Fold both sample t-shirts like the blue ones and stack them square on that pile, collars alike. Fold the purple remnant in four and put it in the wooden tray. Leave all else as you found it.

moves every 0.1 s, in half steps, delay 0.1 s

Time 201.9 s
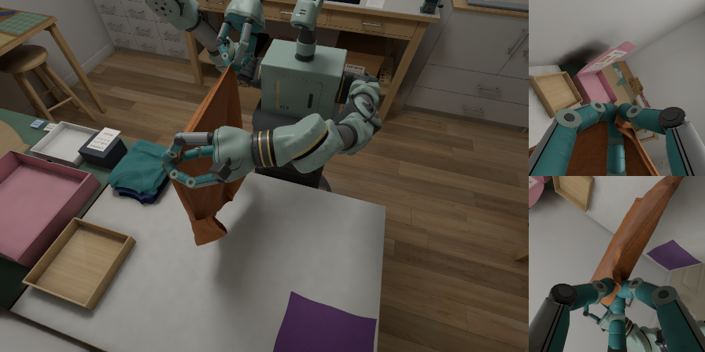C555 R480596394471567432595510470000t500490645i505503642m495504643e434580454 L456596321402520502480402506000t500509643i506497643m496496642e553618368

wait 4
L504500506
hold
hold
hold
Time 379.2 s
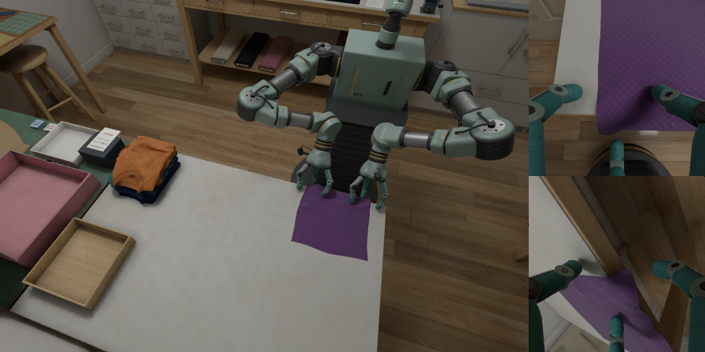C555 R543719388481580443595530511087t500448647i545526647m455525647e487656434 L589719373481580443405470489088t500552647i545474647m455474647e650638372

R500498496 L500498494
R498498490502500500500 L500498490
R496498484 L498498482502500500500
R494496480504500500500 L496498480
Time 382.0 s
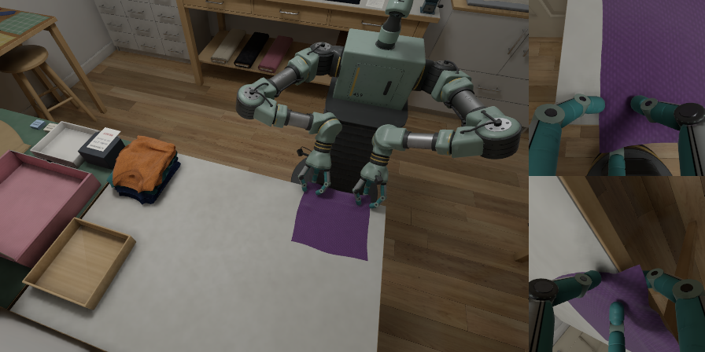C555 R542718386482582445595529512039t500472645i524514645m477513645e487654434 L589718370482582446405472488035t500527645i521488645m478487645e653637372

R504494508t500505499i494497498m506497498 Lt500497500i498501500m504502499
R504494508t500503500i496498500m502498500 L502496508t500497499i497502499m504502499
Rm501499500 L502496508t500496499i496502499m505502499
R504496506t500502500i498499500m501499500 L504496508m503502499
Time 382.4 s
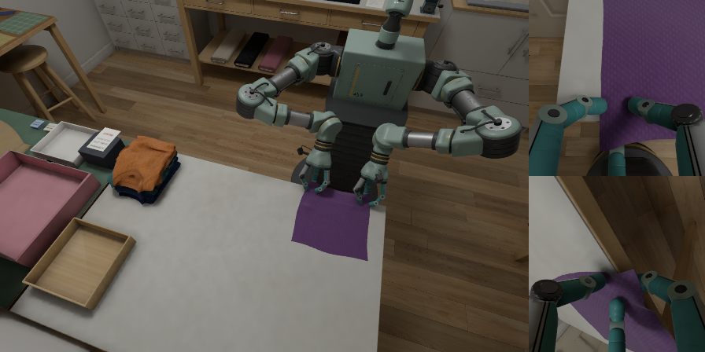C555 R543718387482582445595529512026t500478645i518511644m483510644e487654434 L589718371482582445405472488027t500523645i518490644m482490644e653636372

R504496506t500504499i496498499m504498499 L504496506t500497500i497502499m503502499
R504494508t500504499i495497498m505497498 L504496506t500502503i502499503m498499503
R504496508t500505499i494497498m505497498 L504496508t500501502i501499503m499499503
R504496508t500498502i502501503m497502503 L502494508t500495502i496502503m503502503
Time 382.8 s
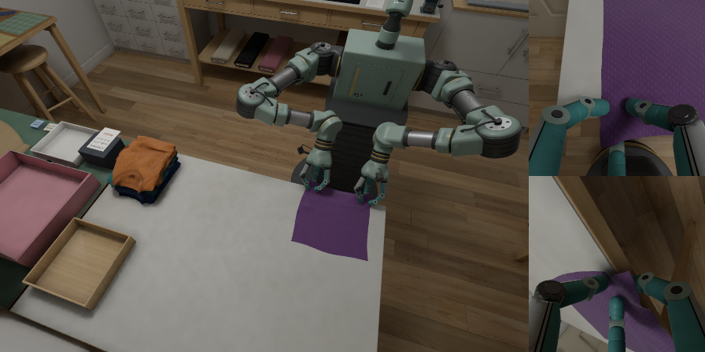C555 R543717388482582445595529511018t500481644i514508643m487508643e487654434 L590717372482582445405472488024t500521646i517490645m484491645e653636372

R504496508t500505503i500500504m497502504 L502494508t500496501i497502501m503502501
R502494508t500507502i498498503m502499503 L502494506t500495500i495503500m504503500
R502494506t500502499i497498499m503498499 L504496506t500494500i495503500m505503500
R502494506t500512493i482490489m519489490 L502494506
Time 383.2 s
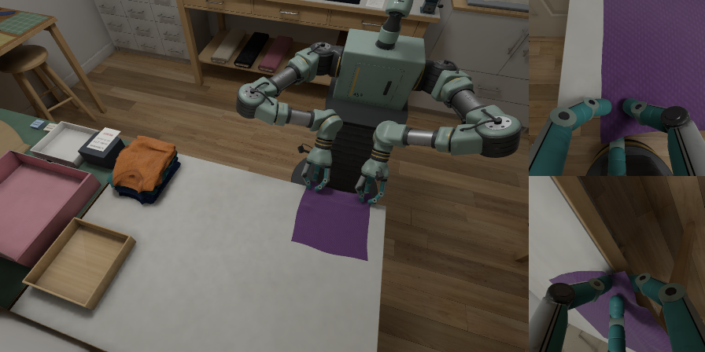C555 R543717389482582445595529512014t500487646i513508647m486508646e487653434 L590717373482582445405472488015t500516647i513492647m487493647e652636373

Rt500502500i497498500m503498500 L502496504t500496498i495503497m505503497
Rt500500503 Lt500489494i485509491m515508491
Rt500500501i498499500m502500500 Lt500499500i500501500m501500500
Rt500514492i481490487m519490488 Lt500497499i496502498m505502498
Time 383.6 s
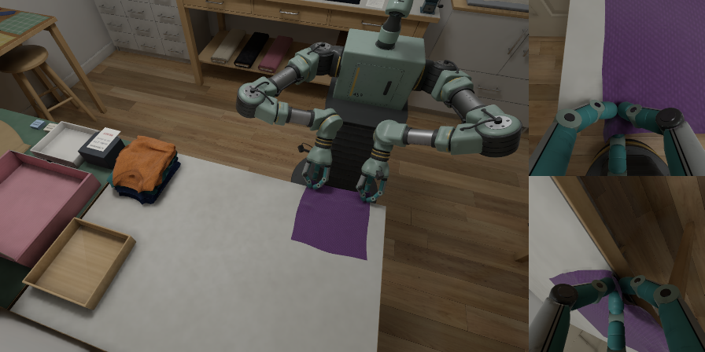C555 R543717389482582445595529511005t500489646i509505646m491505645e487653434 L590716374482582445405472488002t500509645i507497645m491496645e652635373

Rt500525483i470483474m530483475 Lt500489494i484508490m517508489
R502496502t500525482i468482471m530484472 L502496502t500478486i472515477m529516477
Rt500520487i472485477m525488479 Lt500474482i468517471m533518470
Rt500513492i479489485m519490486 Lm534517469
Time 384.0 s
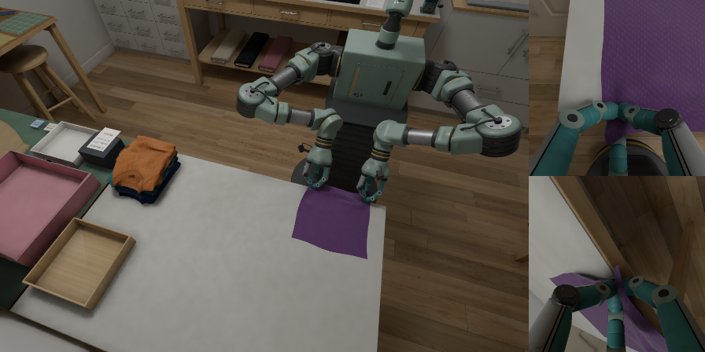C555 R544716389482582445595529512000t500494643i507503644m495502643e487653434 L590716374482582445405472488000t500507645i506498644m491497645e652635373

hold
Rt500516490i476487481m522488483
Rt500519488i472485477m525487479
Rt500520487i472485476m526487478
Rt500522484i469483471m529485474
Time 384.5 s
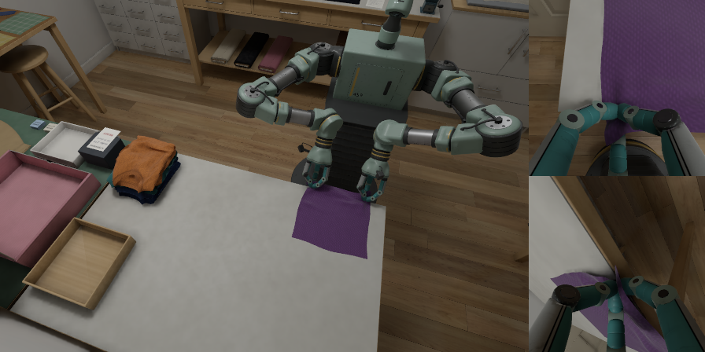C555 R544716389482582445595529511000t500493644i508503645m494502644e487653434 L590716374482582445405472488000t500507644i506498644m491497645e652635373

Rt500523484i468483470m529484473
hold
Rt500522484
Ri468484471
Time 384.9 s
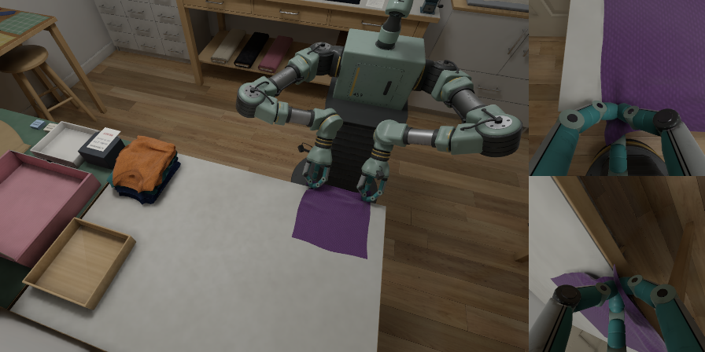C555 R543716389482582445595529512000t500494643i508502645m495503643e487652434 L590716374482582445405472488000t500507644i506498644m491497645e652635373

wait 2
L500498498
hold
L500498498
hold
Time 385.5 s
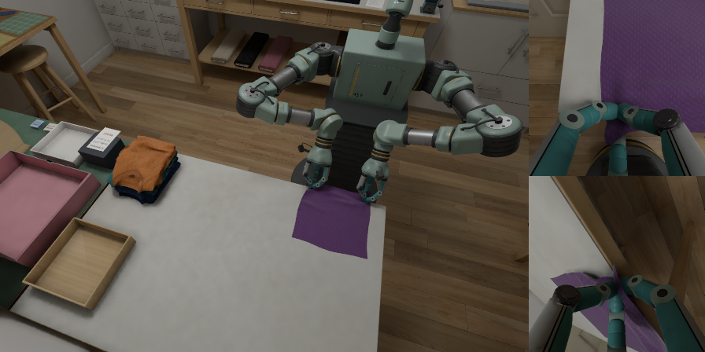C555 R544716389482582445595529511000t500494643i508502645m495503643e487652434 L590716373482582445405472488000t500507644i506498644m491497645e653635373

hold
R502488500502500500500 L502490500502500500500
R502480498 L502482498
R500472496504500498500 L500474496504500500500
R500470494504500498500 L498470496504500500500
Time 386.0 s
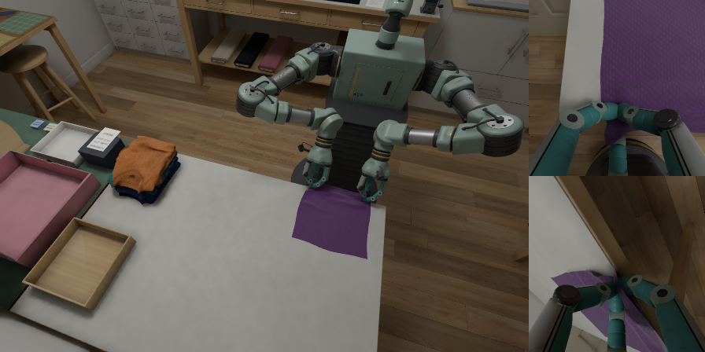C555 R544715389482582446595528512000t500494643i508502645m495503643e487651434 L590715373482582446405472488000t500507644i506498644m491497645e653634373

R498468492506500498500 L498468494506500498500
R498466490506500498500 L498468490
R498466488508500498500 L498466488506500498500
R498466486508500498500 L498468486508500498500
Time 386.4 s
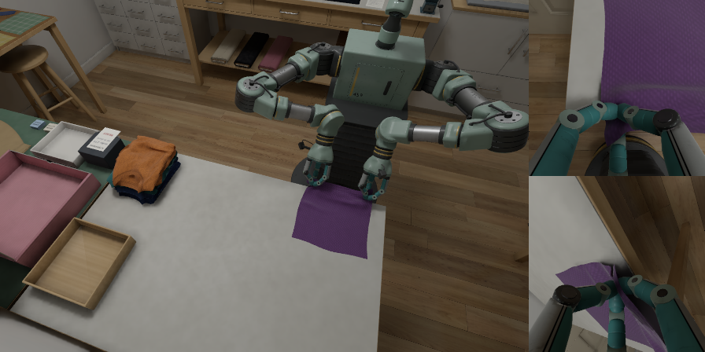C555 R543710387483584449595527513000t500494643i508502645m495503643e487646435 L589710372483584449405473487000t500507644i506498644m491497645e656631373

R496464482510500498500 L496466482510500498500
R494464478510500498500 L494464478510500496500
R491464472510500496500 L491464474510500496500
R491466470510500496500 L491464472512500496500
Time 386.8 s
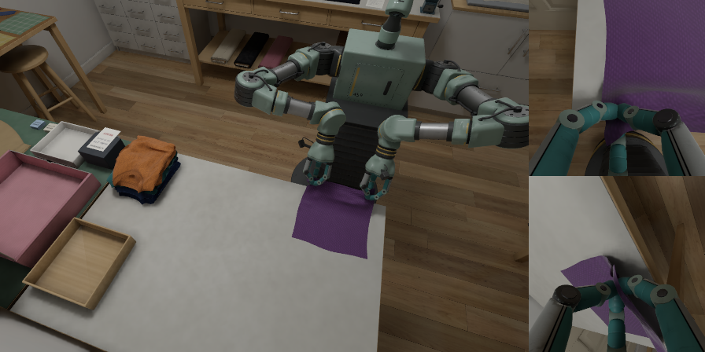C555 R542704384484587453596525514000t500494643i508502645m495502643e487641436 L588705368485587453404475486000t500507644i506498644m491497645e659628374

R489468466512500496500 L491466468512500498500
R489468464512500496500 L489468464512500498500
R489472462514500496500 L489474462512500496500
R489476460514500496500 L489476462514500496500
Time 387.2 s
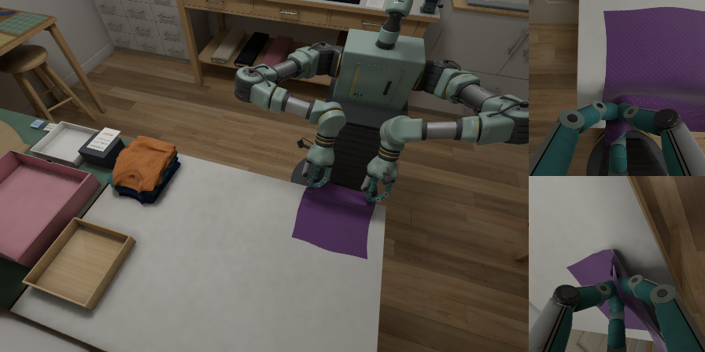C555 R540699378487591460596521516000t500494643i508502644m495502643e487638436 L587699363487590460404479484000t500507644i506498644m491497645e661626375

R487478458514500494500 L487478460516500496500
R487480456516500494500 L487480458516500496500
R485482454516500494500 L485484456516500494500
R485486454518500496500 L487486456516500494500
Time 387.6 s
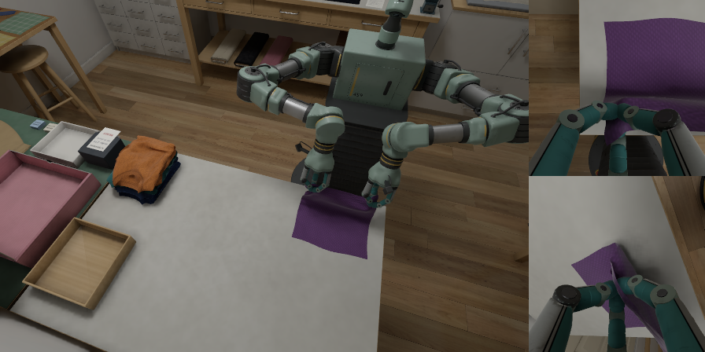C555 R538696371490594468597516517000t500494643i508502645m495503643e489637434 L584696356489594468403483482000t500507644i506498644m491497645e660625375

R487492456516500496500 L487490456516500494500
R487496458516500496500 L487494458516500496500
R487506460514500496500 L489504460514500496500
R487512460512500496500 L489512462512500496500
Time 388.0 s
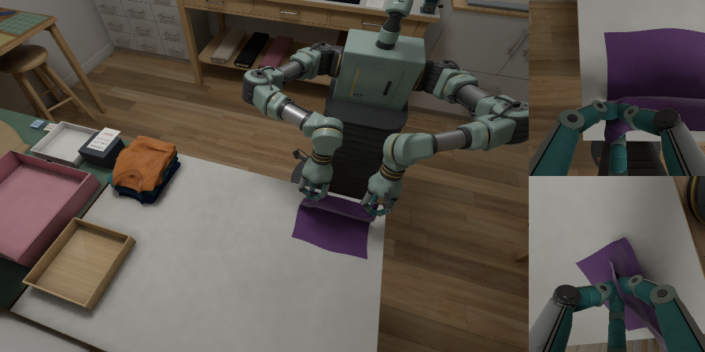C555 R536694363493597479598511519000t500494643i508502645m495503643e494637429 L582694348493597478403489481000t500507644i506498644m491497645e655626375

R489522462510500496500 L489520464512500496500
R489526464510500496500 L489526466512500496500
R489528468510500496500 L491528468510500496500
R491526470510500498500 L491530472510500496500
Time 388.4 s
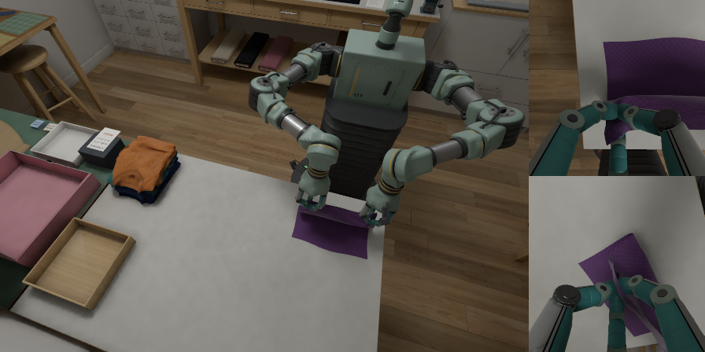C555 R533698356496599486598507520000t500494643i507502644m495503643e499640424 L580698341495599486402493480000t500507644i506498644m491497645e648630374

R493526474510500498500 L494526476508500498500
R494524478508500498500 L494526480508500498500
R494526480506500498500 L496524482506500498500
R494524482504500498500 L496524484506500498500
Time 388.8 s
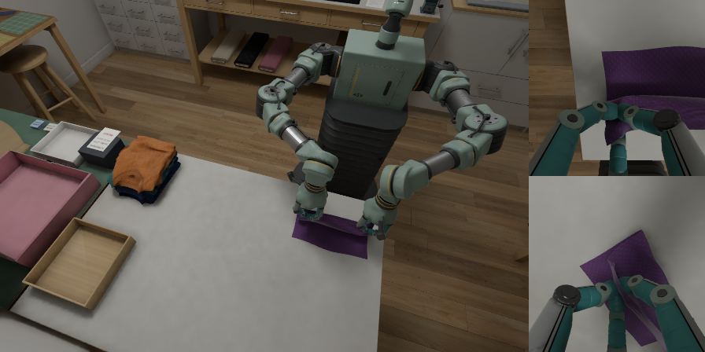C555 R532703350498600493598504520000t500495643i508502645m496503643e505644420 L578703336497600492402496480000t500507644i506498644m491497645e642634374

R496524484504500498500 L498524486506500498500
R496522486504500498500 L498522488
R498520490504500500500 L500522490504500498500
R500518492504500500500 L498518492
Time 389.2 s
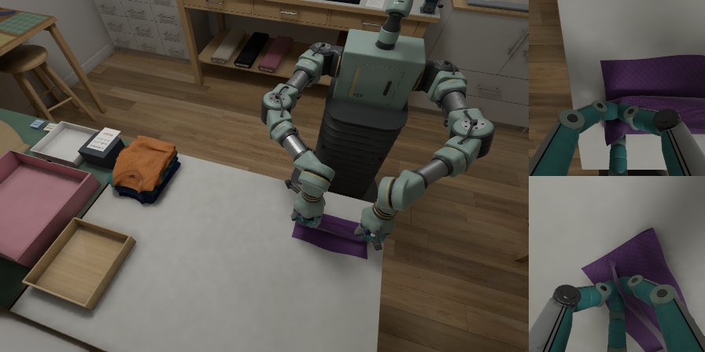C555 R531708347499600496598502520000t500495643i508502645m496503643e509648417 L577708333499600496402498480000t500507644i506498644m491497645e637639374

R500510496 L500512496502500500500
hold
R500498502500500500500
R502496504
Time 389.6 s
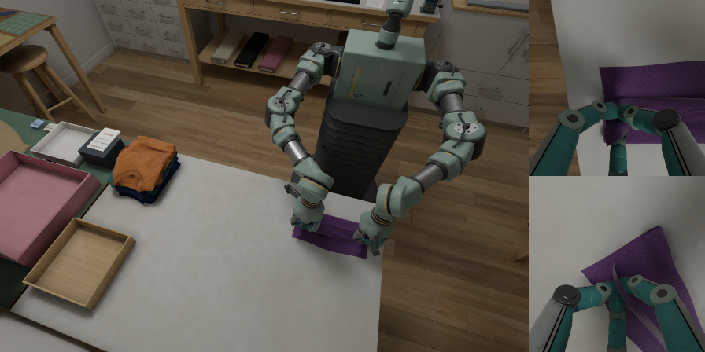C555 R530711345499600498598501520000t500495643i508502645m496503643e511650415 L577711332499600498402499480000t500507644i506498644m491497645e634641375

hold
R502496504 L502496502
R502490506 L504490506
R502482510 L504482510
R504476514 L506476514
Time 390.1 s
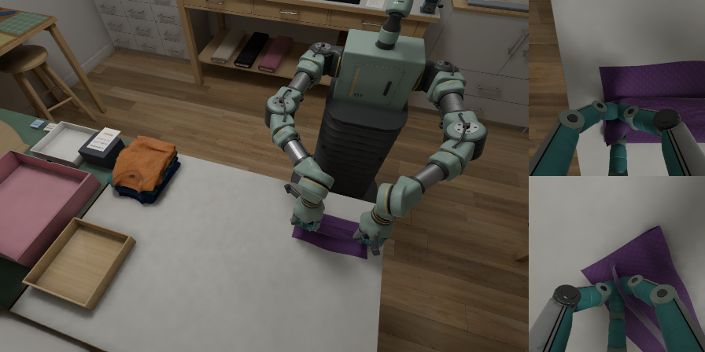C555 R531710346499600498598501520000t500495643i508502645m496503643e511650415 L577710332499600498402499480000t500507644i506498644m491497645e635641375

R504474516498500500500 L506474516
R506472518 L506474518498500500500
R506472520498500500500 L506472520
R506470524498500502500 L508472522498500500500
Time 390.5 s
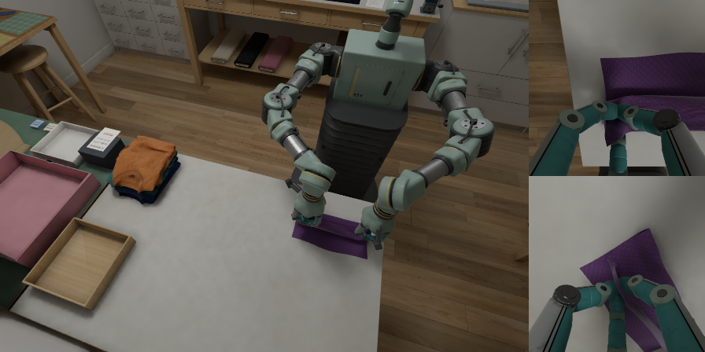C555 R531706348499600497598501520000t500495643i508502645m496503643e509647417 L578706334499600497402498480000t500507644i506498644m491497645e637638374

R509472526 L508472524498500500500
R509472528498500502500 L511472526
R511474530498500500500 L511474528498500502500
R511474532 L511474530
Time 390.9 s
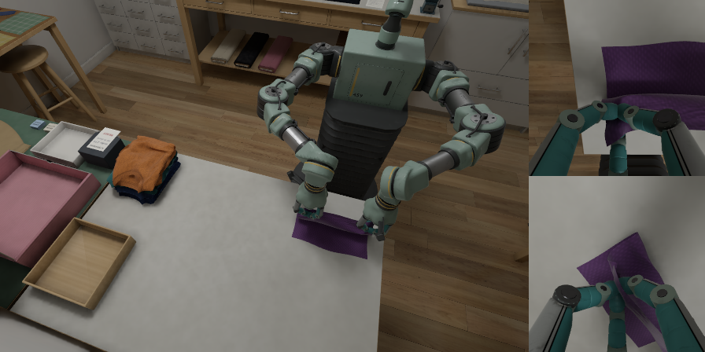C555 R532702352498600496598503520000t500495643i508502645m496503643e505644419 L579702338499600496402498480000t500507644i506498644m491497645e641634374

R511474534 L511474532
R513476538 L511476538
R513478542 L513478540
R513482544 L515482542
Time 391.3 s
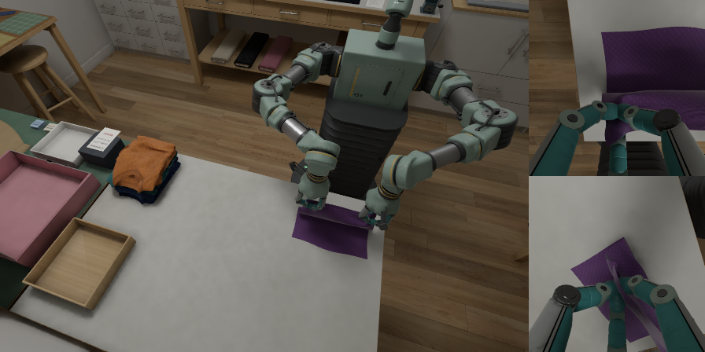C555 R534698358498600495598503520000t500495643i508502645m496503643e501640423 L581698344498600495402497480000t500507644i506498644m491497645e646630374

R515488544 L515490542
R515500542 L515502540
R515514540 L513514538
R509526526502500500500 L508524524502500498500
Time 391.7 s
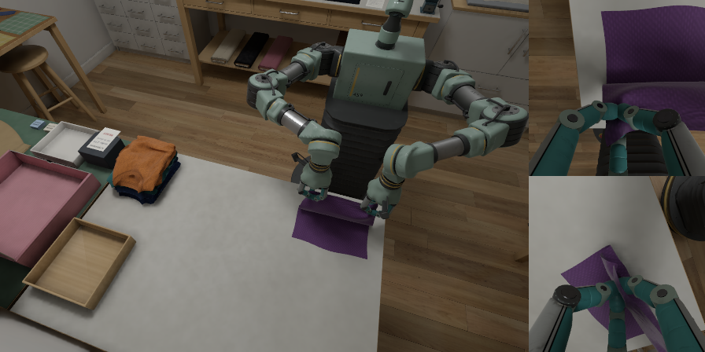C555 R537697366498600495598503520000t500495643i508502645m496503643e497638426 L583697351498600495402497480000t500507644i506498644m491497645e651628375

R502530508504500498500 L504530508504500498500
R496530486506500498500 L498532488506500498500
R491530472506500498500 L494532476506500498500
R491528466506500498500 L489528468506500498500
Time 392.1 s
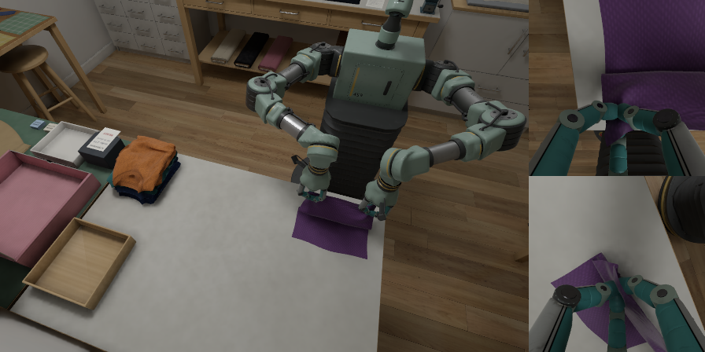C555 R537702366499600497598501520000t500495643i508502645m496503643e496641426 L583702351499600498402499480000t500507644i506498644m491497645e651631374

R489524466506500498500 L489524466506500498500
R489520466506500498500 L489520468506500498500
R487516466 L489516468
R489514466504500500500 L489514468504500500500
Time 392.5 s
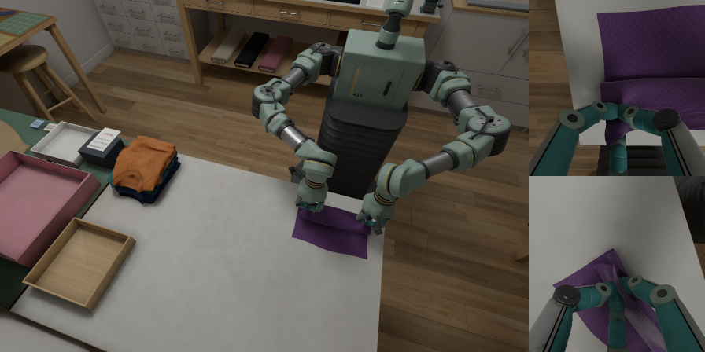C555 R535707360501600502598499520000t500495643i508502645m496503643e501645422 L581707345501600502402501480000t500507644i506498644m491497645e645635373

R489512466504500500500 L489512468504500500500
R491510468504500498500 L491510468504500498500
R489510470504500498500 L491510470
R489508472 L491508472
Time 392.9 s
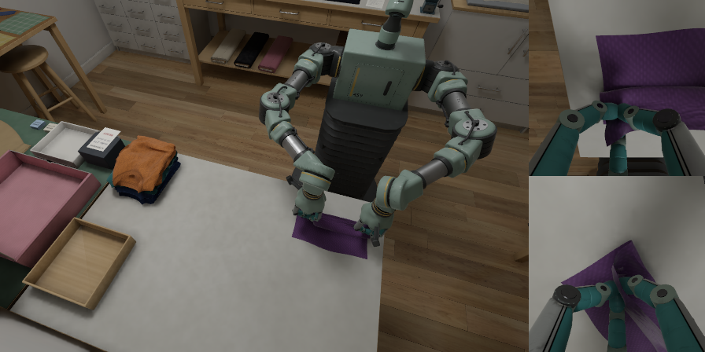C555 R533710353502600504598498520000t500495643i508502645m496503643e506648418 L579710339501600504402502480000t500507644i506498644m491497645e639639374

R491508472 L492508476500500500500
R492506476 L494508476
R494506478 L494508480
R494504480 L494504480
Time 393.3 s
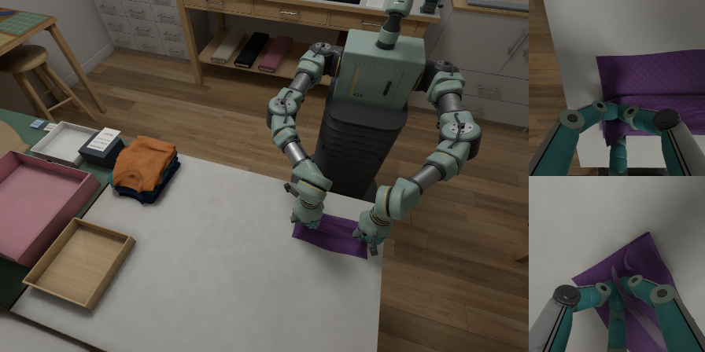C555 R531712348502600505598497520000t500495643i508502645m496503643e512651415 L577712334502600505402503480000t500507644i506498644m491497645e632642375

R496504484 L496502486
R496500492 L498500492
R500498498498500502500
hold
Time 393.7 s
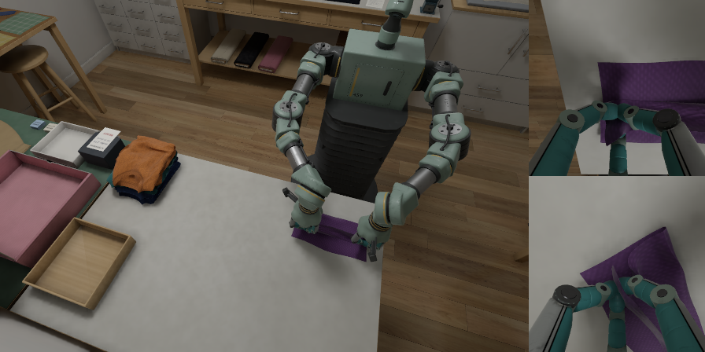C555 R530713345502600505598497520000t500495643i508502645m496503643e517652412 L576712331502600505402503480000t500507644i506498644m491497645e627644377

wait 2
R500498504
hold
R500498506 L504498506
R500498506
hold
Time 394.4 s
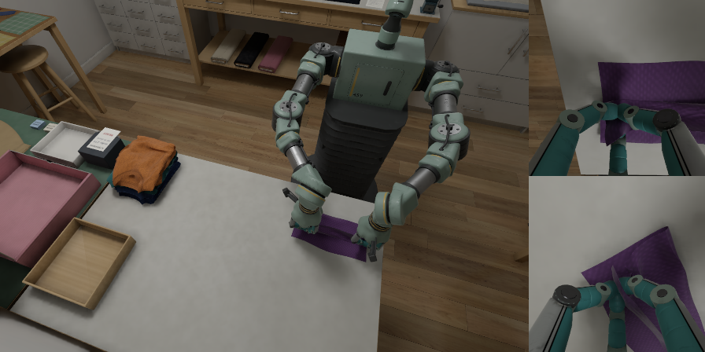C555 R530713345501600505598498520000t500495643i508502645m496503643e517652412 L576712331502600505402503480000t500507644i506498644m491497645e627644377

hold
hold
R500498502 L502500500
R498502500498500500500 L500502498
R498504498 L500506494498500502500
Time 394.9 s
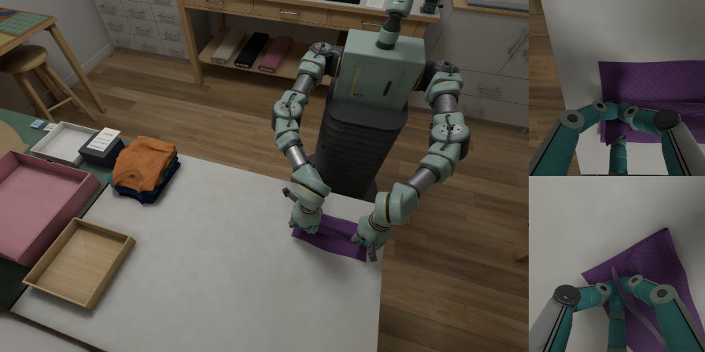C555 R529713345501600505598498520000t500495643i508502645m496503643e516652413 L576712331502600504402503480000t500507644i506498644m491497645e627644377

R498506496496500502500 L498506492496500502500
R498506496494500502500 L498506490494500502500
R498506496494500502500 L498506490494500502500
R498506498 L500506492494500500500
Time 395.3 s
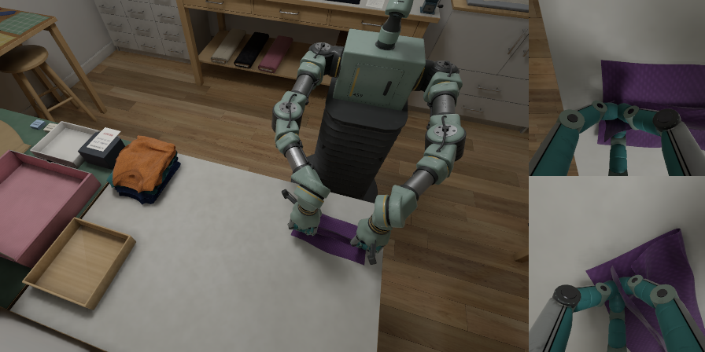C555 R529714344501600503598499520000t500495643i508502645m496503643e516653412 L575714328501600503402501480000t500507644i506498644m491497645e625646377

R498504498496500502500 L500506496496500500500
hold
R500498502 L502500502
hold
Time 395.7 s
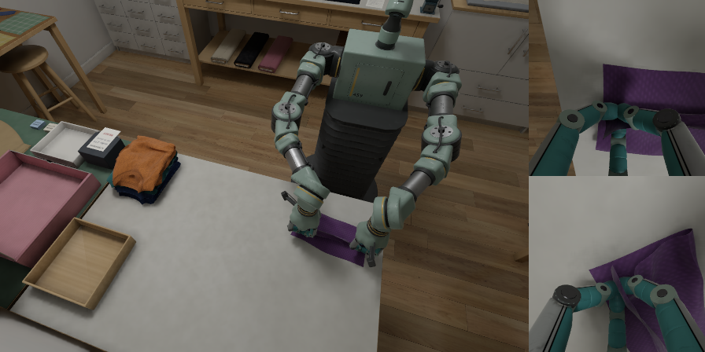C555 R528715343500600500598500520000t500495643i508502645m496503643e516654413 L575715327500600500402501480000t500507644i506498644m491497645e623648378

hold
hold
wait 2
R502496502
hold
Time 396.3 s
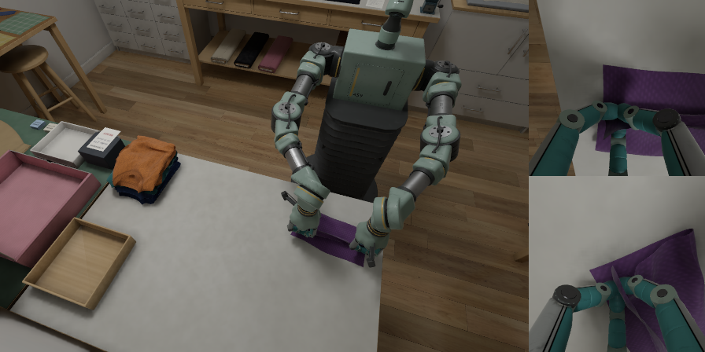C555 R528715343500600500598500520000t500495643i508502645m496503643e516654413 L574715326500600500402500480000t500507644i506498644m491497645e623648378

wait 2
Rt500520486i470485474m526484476 Lt500478485i472515475m532516473
Rt500517489i473487478m523486480 Lt500481487i475513479m529514477
Rt500512493i479491485m517490487 L504498504498500502500t500486491i481510486m523511484
R502496502498500500500t500499500i494499496m503498498 Lt500499498i496501496m508502495
Rt500491503i505505501m492504502 Lt500508502i507495502m497496501
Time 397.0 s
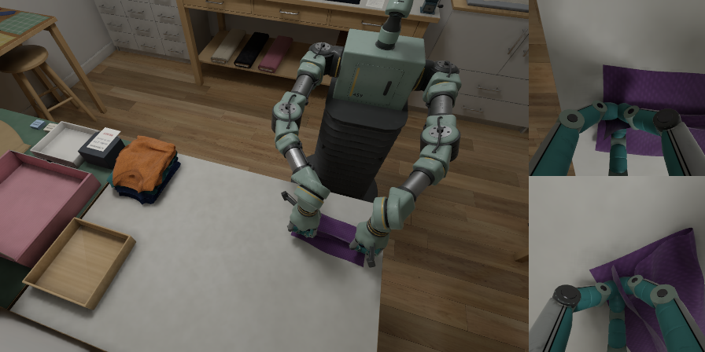C555 R528715342500600500598500520000t500494643i508502645m495503644e516654413 L574715326500600500402500480000t500507644i506498644m491497645e623648378

R502496502t500490504i506506502m491505503 L502500504t500509502i508494502m496495501
Rt500487503i508508502m488507503 L502498504t500512503i511492503m492493502
Rt500494501i505504501m494504502 L500496504498500500500t500506501i506495501m494496501
R500496502t500495499i505503500m495503500 Lt500505500i505496500m495497500
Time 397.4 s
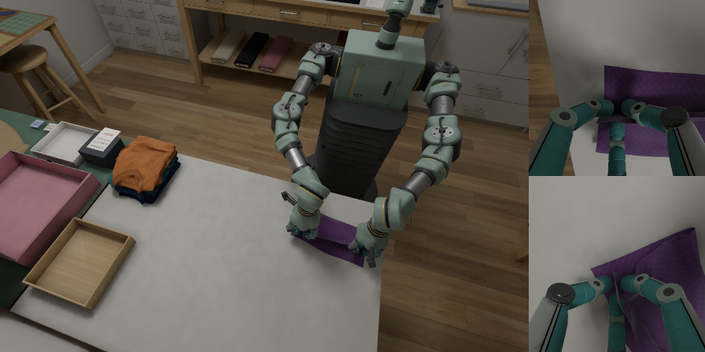C555 R528715342500600499598501520015t500484647i513508647m487508646e516654413 L575715326500600500402500480015t500517647i513493646m487492646e624648378

R500496502498500500500 Li503498500m497498500
Rt500495500i505502500m496502500 Lt500504500i504498500m496498500
R502496502i504502500m496502500 L504496504t500504500i504498500m496498500
R500492498496500502500 L502492498496500502500
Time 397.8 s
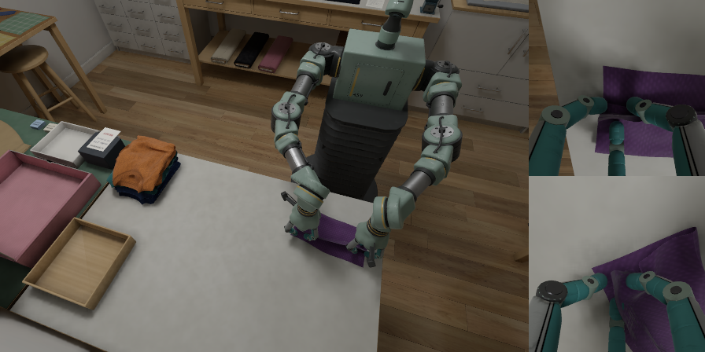C555 R528715342500600499598501520027t500478646i518511647m482511646e516654413 L574715326500600499402499480027t500522647i518489646m482489647e624648378

R498484492494500502500t500498500i502501500m498501500 L500484492494500502500t500502500m498499500
R496476486490500504500i501501500 L498476488490500504500
R496470486490500504500i501501500m499501500 L496472488490500504500t500501500i501500500m499499500
R498468488488500504500t500499500i501501500m499501500 L498468492488500504500
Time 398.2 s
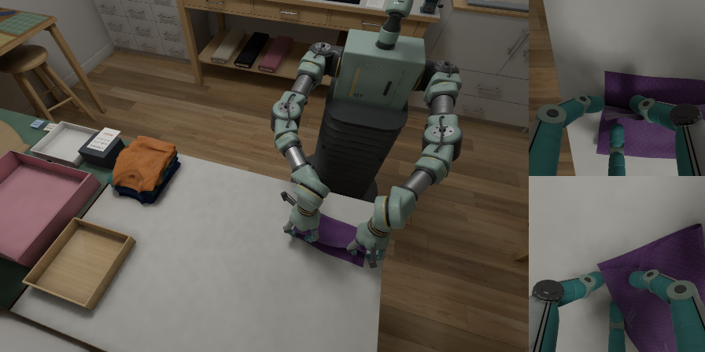C555 R527713340499600496598502520033t500475647i521512647m479512647e516653413 L574713324499600496402498480034t500525647i521487646m479488647e624647378

R498464492488500504500 L500466494488500504500
R500462498490500504500 L502462500488500504500m499500500
R502460504492500502500 L504462504492500502500
R502460508494500502500 L506460510494500502500
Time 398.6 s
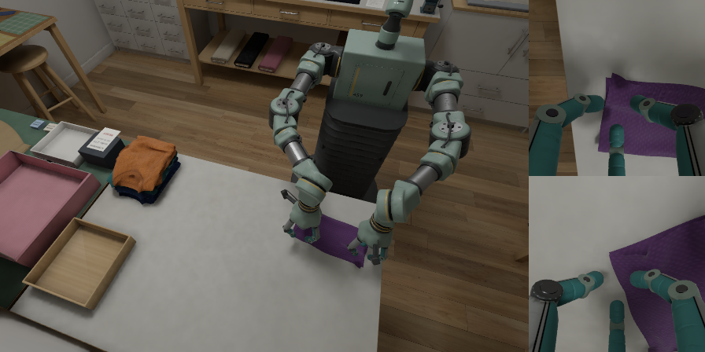C555 R527708338496599489598506520036t500474647i522513647m478513647e514650414 L573708322496599489402494480035t500526647i522487646m478487647e627642377

R502460512494500502500 L506460512
R506462514e492476508 L506462516496500502500
R506464518496500500500 L506464518
R506468518 L508468520496500500500
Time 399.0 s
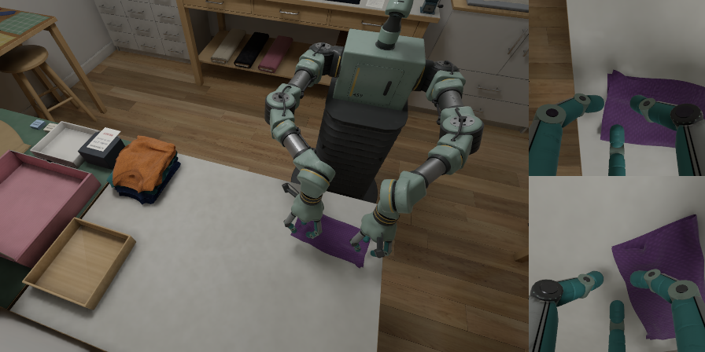C555 R527701339495599485598508520036t500474647i522513647m478513647e510646416 L573701323495599486402492480035t500526647i522487646m477487647e631637376

R506472520498500500500 L508472518
R504482514 L506482514498500500500
hold
hold
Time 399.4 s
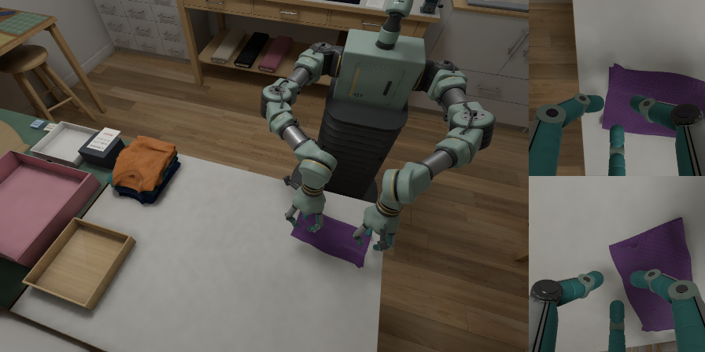C555 R528697341495599484598508519036t500474647i522513647m478513647e507642418 L574697325495599484402492480035t500526647i522487646m477487647e635632376

hold
hold
hold
R508502508502500500500t500501500 L494504508502500500500m501500500
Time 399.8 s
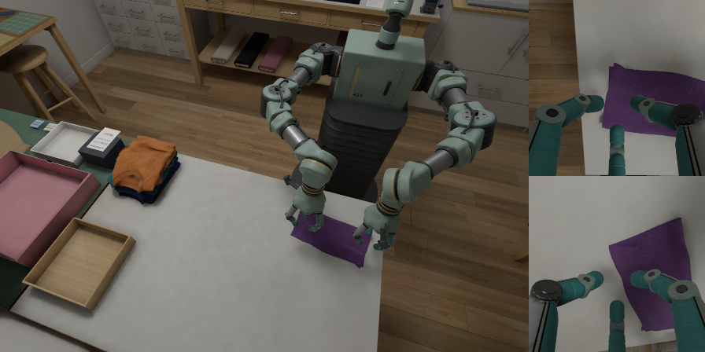C555 R528697341495599484598508519036t500474647i522513647m478513647e508642418 L574696325495599484402492480035t500526647i522487646m477487647e635632376

R514508514504500498500i499499500m501499500 L488510514506500500500t500499500
R518518518506500496500t500504499i495497498m505497498 L480518518508500500500t500496498i495503498m505503498
R518522522508500494500t500502500i498499500m502499500 L478522518510500500500t500498500i499501500m502501500
R520528522510500494500t500504498i495497498m505497498 L478526520512500500500t500496499i495503498m505503498
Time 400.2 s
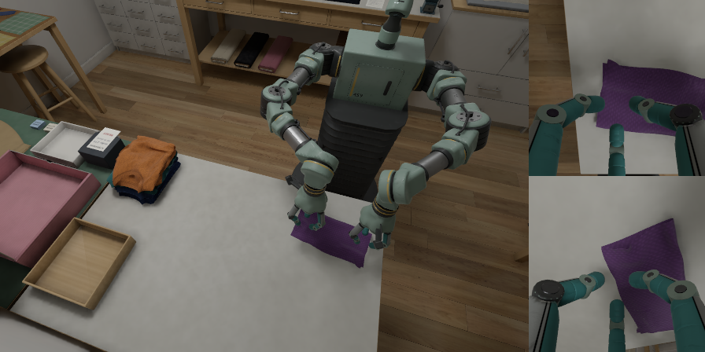C555 R530699343496599486598506520030t500476646i520512646m480512646e507643418 L572699327495599487402493480030t500523646i520489645m480488646e633634376

R520528522512500494500t500501501i500500501m500500501 L480530520514502498500t500500501i500500501m500500501
R518532518514500494500t500503499i497498499m503498499 L484534518514500498500t500497499i495503499m505503499
R514534516514500494500t500500501i501500501m499501501 L486536516514500498500t500500501i501499502m499500502
R510538514512500494500 L492538512512500500500t500497499i497502499m503502499
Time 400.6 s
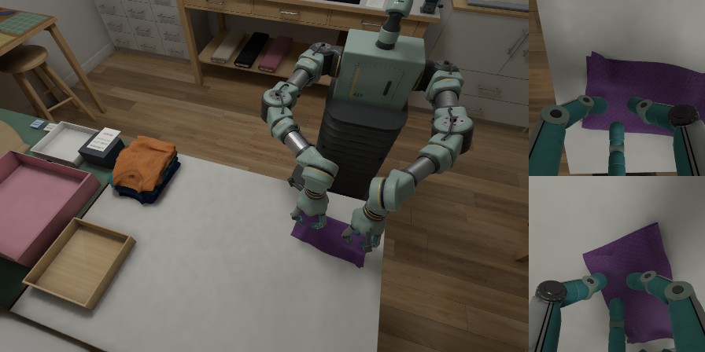C555 R533705347500600494598501520025t500479646i518510646m482510646e508645417 L568705330496600496402495480025t500521646i517490645m483490646e626639378

R506536510508500494500i501501501 L498536510508500500500t500501501i502499501m498499501
R504536508 L502536510506500500500
R504532506 L504534508
R502530506 L504530506
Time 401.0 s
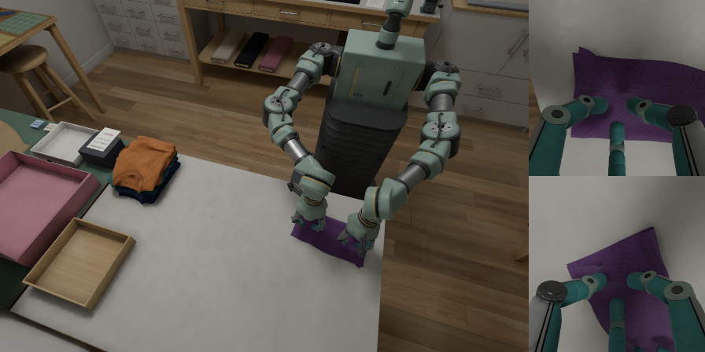C555 R534712348504600499598497520027t500478647i519511647m481511646e509650416 L567712332497600501402497480026t500522647i518490646m482490646e622645379

R502524504 L504524506
R502514502 L504516506
hold
R508500504500498500500 L510498506
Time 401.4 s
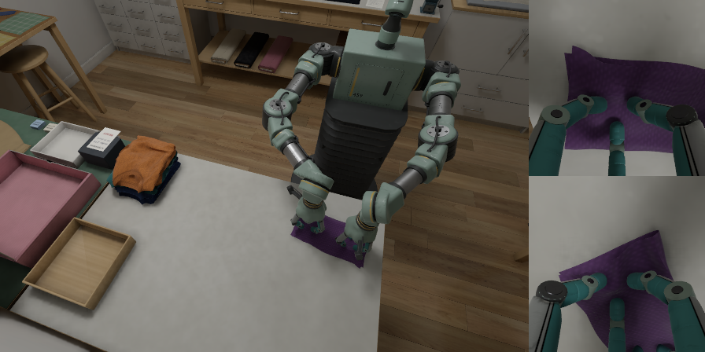C555 R534716348504600499598497520027t500478646i519511647m481511646e509653416 L567716332497600502402497480027t500522647i519490646m481489647e621648379

R514500506 L516498510500498500500
R520500508500496500500t500499500 L524498512i501499500
R524500510 L526498513500496500500
R526500509500496500500 L530498513500496500500
